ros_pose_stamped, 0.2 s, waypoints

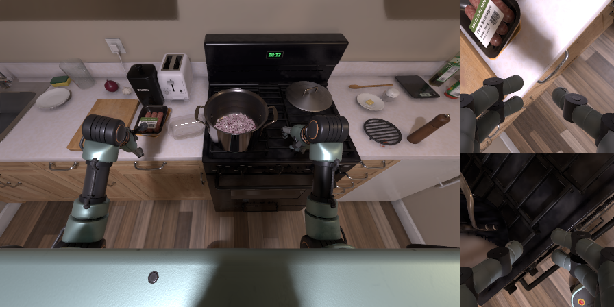R 524 -227 1107, 51 4 -86, -57 -73 -37, 28, tips 0 -23 145, 12 22 147, -12 22 146. L 512 359 1099, 45 20 -87, -68 -55 -48, 28, tips 0 23 146, 12 -22 146, -12 -22 146. Base. Head 0 57. Camera 123 1 1641, 54 0 -84, 0 -100 0
right_pose: {position: {x: 0.5242, y: -0.2268, z: 1.1071}, orientation: {x: -0.899, y: 0.349, z: -0.236, w: 0.116}}
right_gripper: {position: 0.0278}
right_thumb: {thumb_x: 0.0000, thumb_y: -0.0232, thumb_z: 0.1452}
right_index: {index_x: 0.0115, index_y: 0.0216, index_z: 0.1468}
right_middle: {middle_x: -0.0115, middle_y: 0.0217, middle_z: 0.1463}
left_pose: {position: {x: 0.5123, y: 0.3591, z: 1.0986}, orientation: {x: -0.866, y: 0.431, z: -0.160, w: 0.195}}
left_gripper: {position: 0.0278}
left_thumb: {thumb_x: 0.0000, thumb_y: 0.0233, thumb_z: 0.1456}
left_index: {index_x: 0.0115, index_y: -0.0217, index_z: 0.1465}
left_middle: {middle_x: -0.0115, middle_y: -0.0215, middle_z: 0.1462}
base: {forward: 0.0000, left: 0.0000, turn_left: 0.000}
head: {pan: 0.000, tilt: 0.998}

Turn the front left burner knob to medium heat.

right_pose: {position: {x: 0.5237, y: -0.2250, z: 1.1077}, orientation: {x: -0.899, y: 0.349, z: -0.236, w: 0.116}}
right_thumb: {thumb_x: 0.0000, thumb_y: -0.0237, thumb_z: 0.1452}
right_index: {index_x: 0.0115, index_y: 0.0217, index_z: 0.1467}
right_middle: {middle_x: -0.0115, middle_y: 0.0214, middle_z: 0.1465}
left_pose: {position: {x: 0.5120, y: 0.3607, z: 1.0983}, orientation: {x: -0.867, y: 0.431, z: -0.160, w: 0.195}}
left_thumb: {thumb_x: 0.0000, thumb_y: 0.0227, thumb_z: 0.1451}
left_index: {index_x: 0.0115, index_y: -0.0218, index_z: 0.1467}
left_middle: {middle_x: -0.0115, middle_y: -0.0218, middle_z: 0.1463}
base: {forward: 0.0019, left: -0.0081, turn_left: 0.007}
